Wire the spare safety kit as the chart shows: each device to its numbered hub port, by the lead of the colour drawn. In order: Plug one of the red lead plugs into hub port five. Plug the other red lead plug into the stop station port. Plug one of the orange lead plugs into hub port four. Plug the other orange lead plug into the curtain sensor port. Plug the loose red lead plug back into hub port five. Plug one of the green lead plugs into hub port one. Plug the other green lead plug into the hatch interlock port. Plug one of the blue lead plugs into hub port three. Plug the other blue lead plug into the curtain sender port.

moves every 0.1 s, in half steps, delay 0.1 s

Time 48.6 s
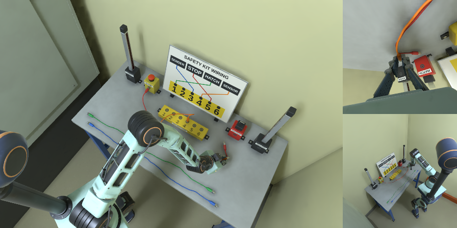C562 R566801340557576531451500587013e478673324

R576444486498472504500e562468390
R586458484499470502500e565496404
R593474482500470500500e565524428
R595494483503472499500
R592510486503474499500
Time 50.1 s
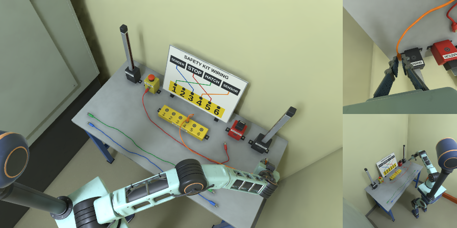C562 R612796332536576554417500555013e510699296

R500500500500498500500
hold
hold
hold
hold
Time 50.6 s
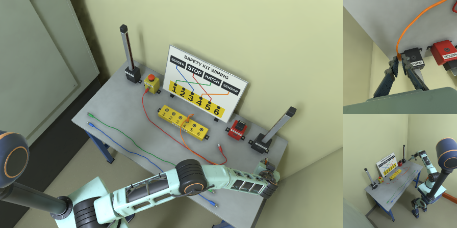C562 R612796332536576555416500555013e510699295

hold
hold
hold
hold
hold
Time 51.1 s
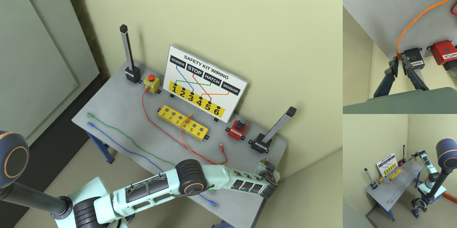C562 R612796332536576555416500555013e510699295

hold
hold
hold
hold
hold
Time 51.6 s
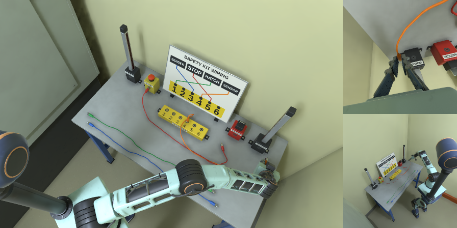C562 R612796333536576555416500555013e510699295

hold
hold
hold
hold
hold
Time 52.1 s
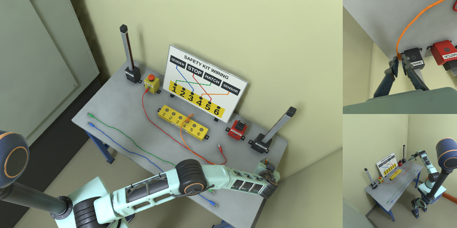C562 R612796333536576555416500555013e510699295

hold
hold
hold
R490506513
R480510526
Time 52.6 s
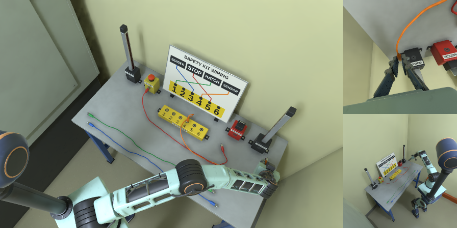C562 R611796333536576555416500555013e510699296

R471514535
R468514538
R472514538
R480510535
R492506527
